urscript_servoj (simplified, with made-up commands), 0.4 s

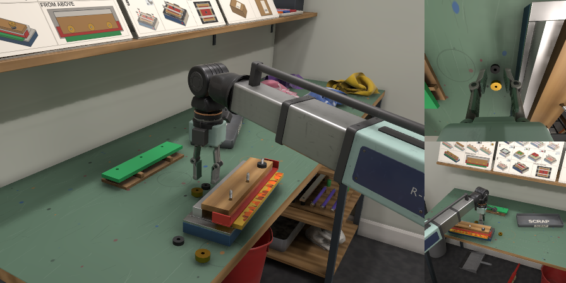R joints 18 97 112 112 0 -96 -113, 697 -208 36, 0 0 -100, -100 -8 0, 34. Torso joints 495. Base. Camera 235 565 469, 47 -81 -36, -86 -51 3
servoj([0.3110, 1.6852, 0.112, 0.112, -0.0003, -1.6822, -1.9637])
rq_move(164)
set_torso([0.495])
set_base([0.000, 0.000, 0.0000])

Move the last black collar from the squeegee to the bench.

servoj([0.3472, 1.7948, 0.106, 0.106, 0.0000, -1.7920, -1.9998])
